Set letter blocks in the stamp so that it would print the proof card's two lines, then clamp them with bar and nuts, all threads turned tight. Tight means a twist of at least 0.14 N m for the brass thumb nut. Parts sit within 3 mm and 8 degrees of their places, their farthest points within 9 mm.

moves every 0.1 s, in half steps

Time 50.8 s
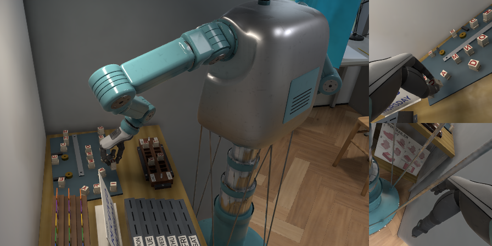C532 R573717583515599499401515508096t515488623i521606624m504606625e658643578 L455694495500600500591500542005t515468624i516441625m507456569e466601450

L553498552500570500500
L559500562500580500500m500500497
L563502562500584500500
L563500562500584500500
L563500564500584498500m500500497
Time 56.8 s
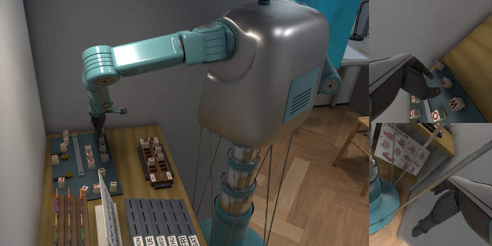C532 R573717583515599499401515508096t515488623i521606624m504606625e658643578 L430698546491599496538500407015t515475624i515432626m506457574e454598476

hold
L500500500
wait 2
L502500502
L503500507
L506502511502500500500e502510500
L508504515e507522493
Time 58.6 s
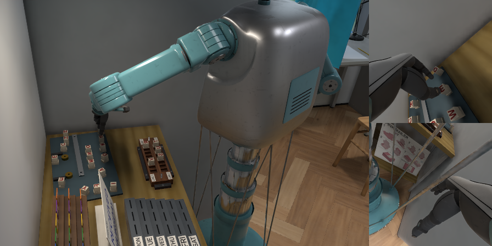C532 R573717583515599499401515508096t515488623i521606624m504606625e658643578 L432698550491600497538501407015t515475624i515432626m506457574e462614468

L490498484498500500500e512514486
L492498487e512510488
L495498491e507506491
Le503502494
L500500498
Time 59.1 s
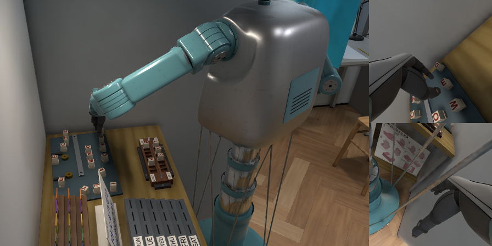C532 R573717583515599499401515508096t515488623i521606624m504606625e658643578 L430698546491600496538500407015t515475624i515432626m506457574e464617465

hold
hold
L502500502
L507506505
L515512506
L515520506
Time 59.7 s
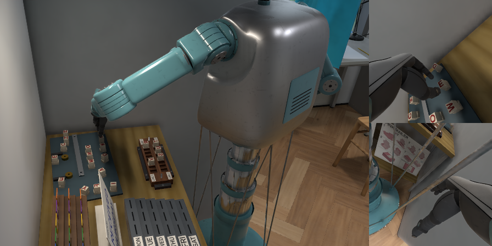C532 R573717583515599499401515508096t515488623i521606624m504606625e658643578 L432699547491600496538500407015t515475624i515432626m506457574e464618465

L510528503
L504530503
L502524502
L500518500
L502512498
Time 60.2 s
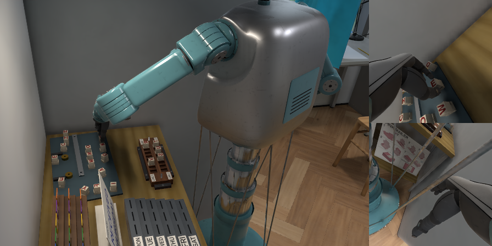C532 R573717583515599499401515508096t515488623i521606624m504606625e658643578 L433706548491600496538500407015t515475624i515432626m506457574e466622467

L500506498
L500502500
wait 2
Lt500498500i500504499
L500502500t500496500i500506500
Lt500496500
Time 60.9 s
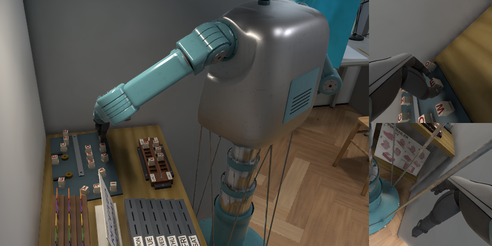C532 R573717583515599499401515508096t515488623i521606624m504606625e658643578 L433706548491600496538500407012t515473624i515435625m506457574e466622468

Lt500496500i500505500
Lt500496500i500504500
L500498500t500501500i500502499
L500492500t500495499i501507498
L498484500t501489497i502512496m500500497
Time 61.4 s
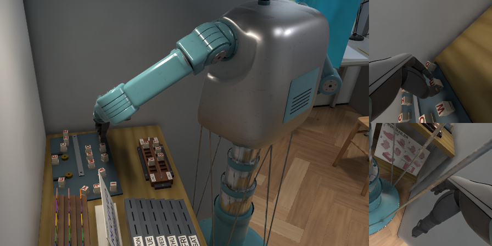C532 R573717583515599499401515508096t515488623i521606624m504606625e658643578 L433705548491600496538500407008t515471624i516440625m506457574e466622467

L498468500t502484495i503515495
L500454500m500500497
L502450500498502500500t501484495m500500497
L508456499498506500500t501485496i501515495m500500497
L523472493500522500500i501515495m500500497
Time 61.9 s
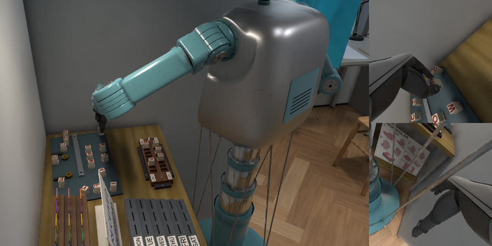C532 R573717583515599499401515508096t515488623i521606624m504606625e658643578 L434694548490599496534500406006t515469624i516440625m506457569e464616464

L540490488500540500500t502485496i502515495m500500497
L555498484500558498500
L568500480500568498500m500500497
L570498478500572500500
L572500479500574500500m500500497
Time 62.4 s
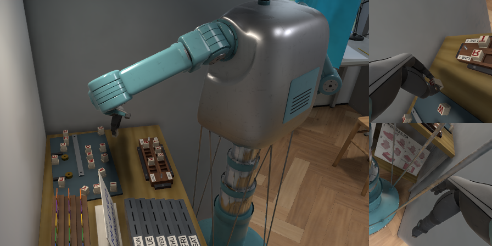C532 R573717583515599499401515508096t515488623i521606624m504606625e658643578 L450694543490599502479499402006t515469624i516440625m507456565e462608460

L576500479500578498500
L578500479500580498500
L580500480500582498500m500499499
L580502478500582498500e495510517
L574506479500578500500e494512523
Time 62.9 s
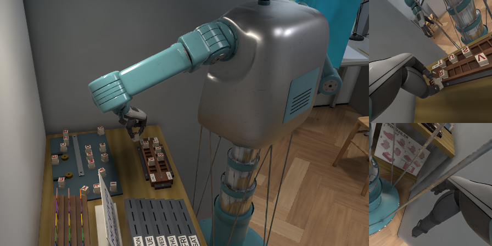C532 R573717583515599499401515508096t515488623i521606624m504606625e658643578 L471694537494599508419500442007t515469624i516440625m507456563e462609461

L566512480498570500500e494514527
L551514485498552500500e496516524
L529512492500532500500
L512508498500514498500
hold
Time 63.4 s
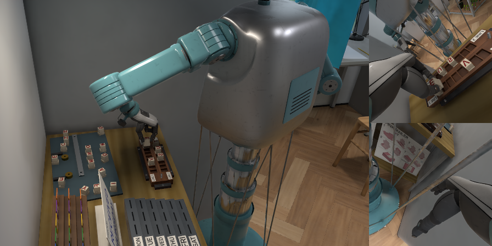C532 R573717583515599499401515508096t515488623i521606624m504606625e658643578 L481697535498600510404501472007t515469624i516440625m507455563e462613466

L500500500
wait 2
L500506500500498500500
L500518500502492500500
L502524500502492500500
L502526500502496500500
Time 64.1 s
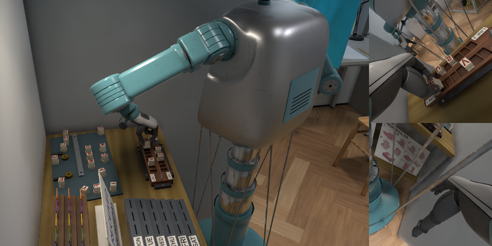C532 R573717583515599499401515508096t515488623i521606624m504606625e658643578 L481700535497599510405501468007t515469624i516440625m507455563e462614466

L500522500t503485495
L500518500
L500514500
L500512500
L500510500
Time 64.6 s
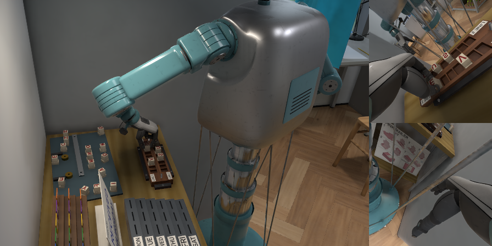C532 R573717583515599499401515508096t515488623i521606624m504606625e658643578 L481704535497599511405501468006t516469624i516440625m507455563e463617467

hold
L500500500
hold
Lt502486496i502514495
L500500500t501493498i501507498
L500502500t500501500i500499500
hold
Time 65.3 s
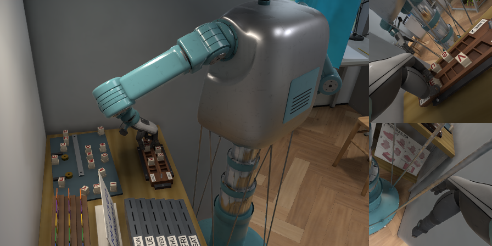C532 R573717583515599499401515508096t515488623i521606624m504606625e658643578 L481705535497599511405501468008t516471624i516439626m507455563e463617467

Lt500502500i500498500
Lt500502500i500498500
Lt500503500i500497500
L500494500t500503500i499497500
L500486500t500502500i500496500m500500503
L498474500i500497500m500500506
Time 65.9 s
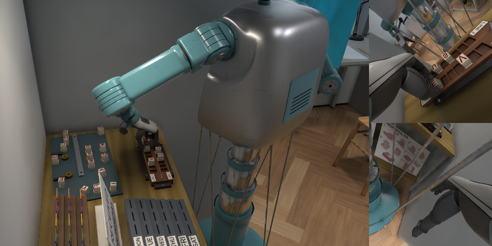C532 R573717583515599499401515508096t515488623i521606624m504606625e658643578 L481703535497599511405501468014t516474624i516434626m507456564e463616467

L498464500500498500500i500498500m500501508
L483466495500490500500m500501507
L459478488500478500500m500501504
L430490481502462502500m500500502
L403496473504448503500m500500502
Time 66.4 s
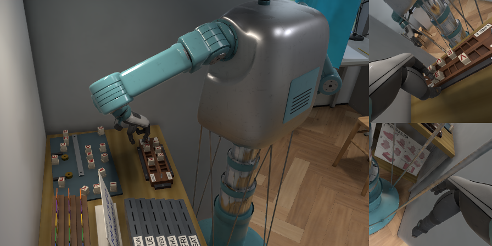C532 R573717583515599499401515508096t515488623i521606624m504606625e658643578 L470697532494599511414500449015t516475624i516433626m507457572e463611461

L388500467504438503500
L382500466502436502500
L380500466501436504500
L379500468501434504500
L381500468501434504500e499490496
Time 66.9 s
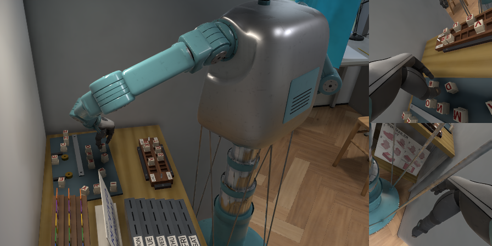C532 R573717583515599499401515508096t515488623i521606624m504606625e658643578 L438697523487599506458500409015t516475624i516433626m507457574e465606454

L382500466501434506500
L379500468501434506500
L381502468501436504500
L387500471499438504500
L397500474499444506500
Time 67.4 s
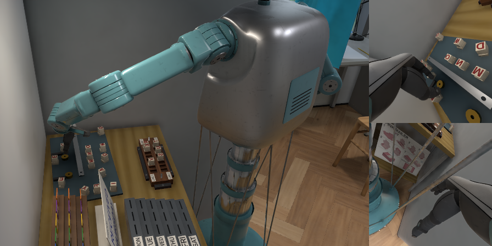C532 R573717583515599499401515508096t515488623i521606624m504606625e658643578 L406697514482598497516500401015t516475624i516433626m507457574e464607457

L420498482499458504500
L453500489498474502500
L481502495498488502500
L494500499500496502500
hold
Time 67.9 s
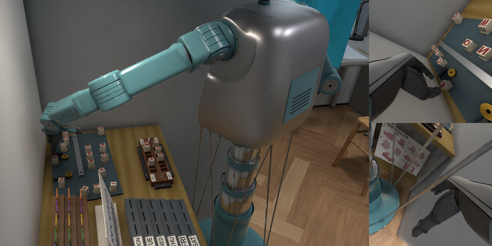C532 R573717583515599499401515508096t515488623i521606624m504606625e658643578 L397697511481598493532500405015t516475624i516433626m507457574e462609461

hold
hold
hold
L502508500500506500500
L504516501500512500500
L504526501500512500500
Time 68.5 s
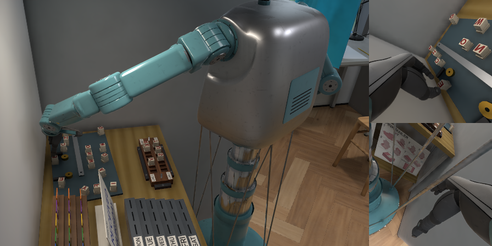C532 R573717583515599499401515508096t515488623i521606624m504606625e658643578 L398699511481598495527500404015t516475624i516433626m507457574e462610462

L502530500500508500500
L500532500500504500500
L500528500
L500520500
L500514500
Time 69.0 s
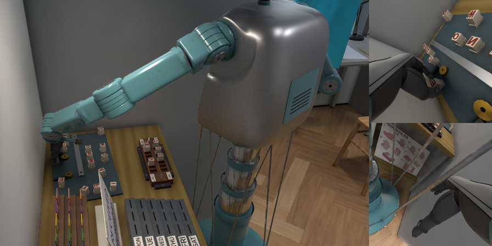C532 R573717583515599499401515508096t515488623i521606624m504606625e658643578 L398706511481598495525500403015t516475624i516433626m507457574e464617466

hold
hold
hold
Lt500496501i500506500
L500502500
Lt500496500i500506500
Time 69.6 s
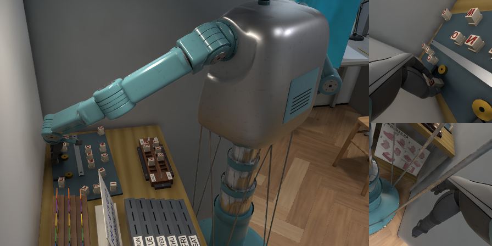C532 R573717583515599499401515508096t515488623i521606624m504606625e658643578 L398707511481598495525500403010t516472625i516437626m507457574e464618467

Lt499494500i500504500
Lt499497499i500503499
L500498500t500492498i501508498m500500499
L500492500t501487496i502513495m500500497
L500482500t502484495i503515494e493480491
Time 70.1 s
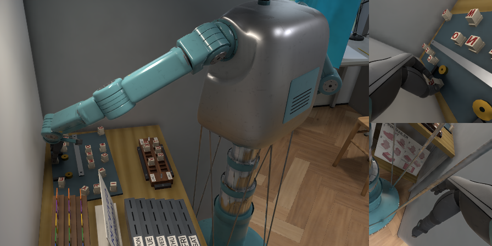C532 R573717583515599499401515508096t515488623i521606624m504606625e658643578 L398705511481598495525500403005t515468624i516441625m507457572e464617467

L500464500i503516494m500500497e491464480
L500448500i502515495m500500497
L504450501500504500500m500500497
L510460501500512500500m500500497
L528476504500530498500
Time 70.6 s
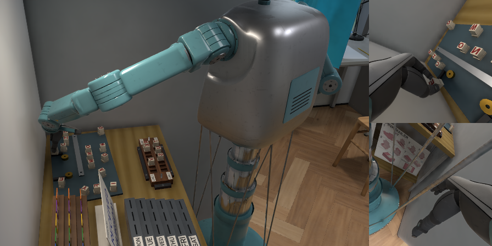C532 R573717583515599499401515508096t515488623i521606624m504606625e658642578 L400694512480598496518500402004t515468624i516441625m507457568e462608460

L548490505500550498500m500500497
L568498508500568500500
L576500507500580500500
L580500508500586498500i503514495m500499498
L581502510500586498500e494502513
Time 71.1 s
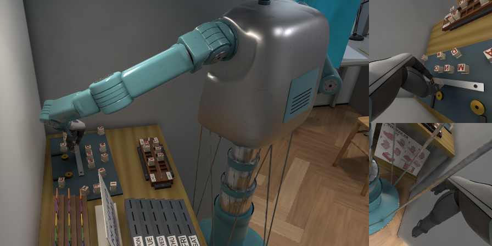C532 R573717583515599499401515508096t515488623i521606624m504606625e658642578 L418694514482598509453500412005t515468624i516441625m507456565e463609458

L581502510500586498500
L579500512500586498500m500499498
L581500512498586500500
L579500510498586500500
L579500512500586498500
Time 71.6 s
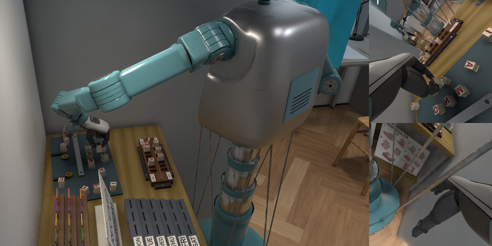C532 R573717583515599499401515508096t515488623i521606624m504606625e658643578 L440694517494598519404499472005t515468624i517441625m507455562e462610463

L579502512498584498500
L579502512498584500500e490506529
L579500512500586500500e489504531
L579500514500586498500
L579500514498584498500
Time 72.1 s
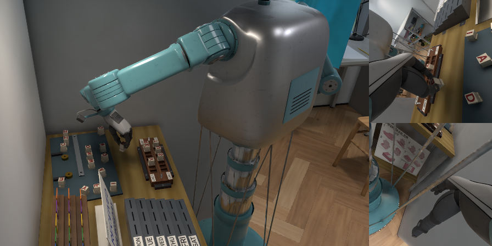C532 R573717583515599499401515508096t515488623i521606624m504606625e658643578 L462694521510598518413500549005t515468624i517441625m507455562e460612470

L579500514498584500500
L579500514500584500500t503486496i501514495
L575508513500578498500
L565512512498568498500
L545512509498546500500
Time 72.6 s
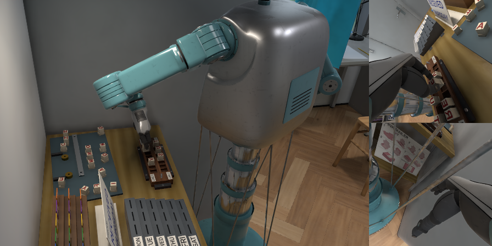C532 R573717583515599499401515508096t515488623i521606624m504606625e658643578 L481696523519598506465501594005t517468624i516441625m507455562e460619481

L523510506500524500500
L510508501
L502504500500502500500
hold
hold
L500510500501502496500
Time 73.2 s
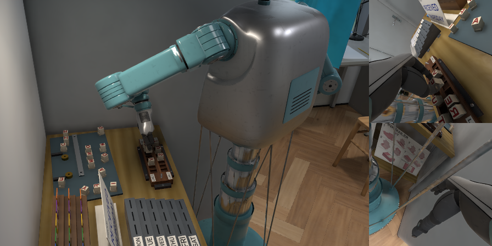C532 R573717583515599499401515508096t515488623i521606624m504606625e658643578 L483697524519598505471501596005t517468624i516441625m507455562e461620484

L500520498501506494500
L500526498
L500526500
L502522500
L502516500
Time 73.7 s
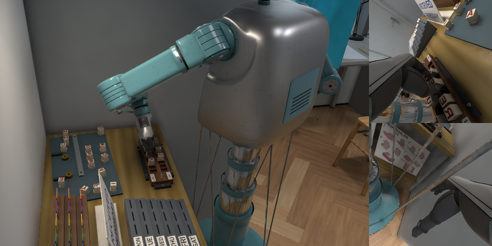C532 R573717583515599499401515508096t515488623i521606624m504606625e658643578 L484703524522597505474501597005t517468624i516441625m507455562e462623486

L500512500
L498510500
L500506500
hold
hold
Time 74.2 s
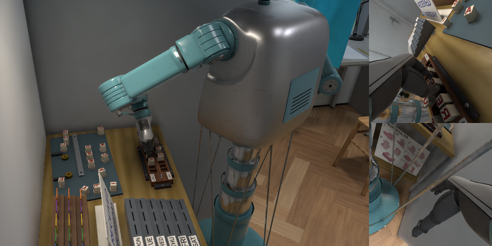C532 R573717583515599499401515508096t515488623i521606624m504606625e658643578 L484705524522597505474501597005t517468624i516441625m507455562e463624486

L500500500
Lt500490497i501510497
L500502500t500497499i500503499
Lt500501500i500499500
L500502500t500501500i500499500
Lt500502500i500498500
L500500500t500502500i500498500
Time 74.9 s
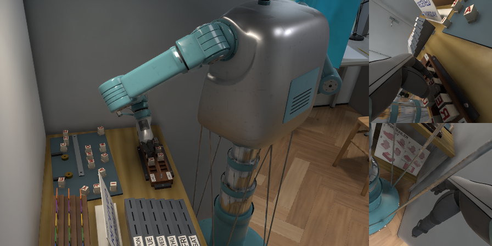C532 R573717583515599499401515508096t515488623i521606624m504606625e658643578 L483705524522597505474501597009t516470624i516438626m507455562e463624486

L500498500t500506500i500494500m500500502e495494505
L500492500t500504500
L498484500t499502500m500501507
L498472498t499500500
L496464497m499500506
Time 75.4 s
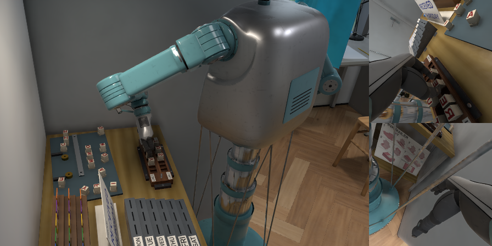C532 R573717583515599499401515508096t515488623i521606624m504606625e658643578 L483701524522597505474501597015t516474624i516433626m507456569e461622486

L482472487497494504500m499500503
L462486472497484508500
L436496454497474510500m500500502
L414498440496468514500m500500502
L403500433494464515500m500500502
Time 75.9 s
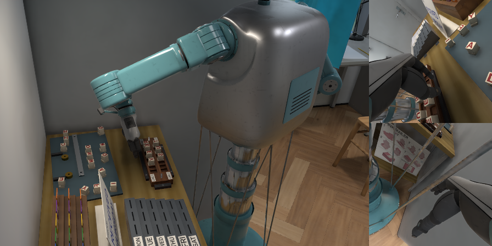C532 R573717583515599499401515508096t515488623i521606624m504606625e658643578 L467698513512599505455501589015t515474624i516432626m506456572e460616476

L403500433491462517500m500500502
L409506436490464515500
L419512445492470513500
L445512461495480509500m500500501
L471510479497488506500
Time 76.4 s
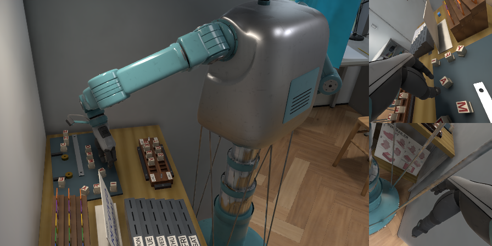C532 R573717583515599499401515508096t515488623i521606624m504606625e658643578 L447700499501600500433500574015t515474624i516432626m506456574e460612470

L489506492
hold
hold
L493506495
L487512490
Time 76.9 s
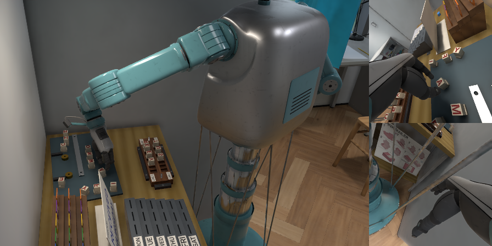C532 R573717583515599499401515508096t515488623i521606624m504606625e658643578 L445701498500600500432500573015t515474624i516432626m506456574e460612470

L489518490
L493522493
L497520495
L498514500
hold
